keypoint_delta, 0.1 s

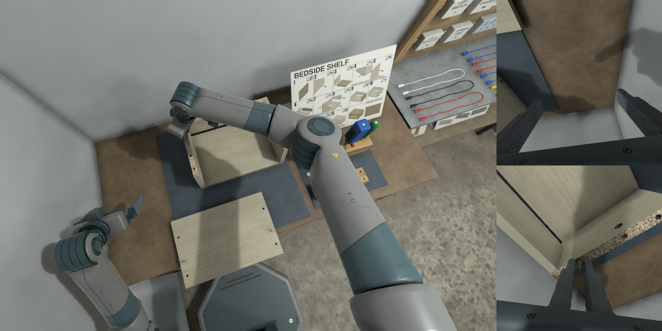R -226 781 415, -28 95 14, -45 0 -90, 16. L -407 773 152, -18 82 55, -95 1 -32, 128. Base. Camera 1810, 0 94 35, 100 0 0

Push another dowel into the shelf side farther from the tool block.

R501494498 L500499498 B500500500
